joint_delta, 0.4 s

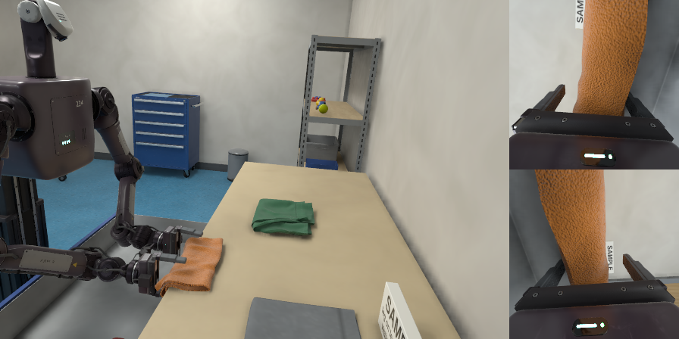R joints 1 20 -64 80 59 3 -61, 494 -78 797, 100 8 -4, 4 0 100, 108. L joints 10 24 -78 79 68 -5 -54, 494 88 797, 100 -8 -4, -4 1 -100, 108. Torso joints 747. Base. Camera 798 -932 1417, -12 95 -29, 99 14 6

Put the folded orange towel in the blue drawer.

R493510497526505493488480 L496513498529504492485480 B500500500
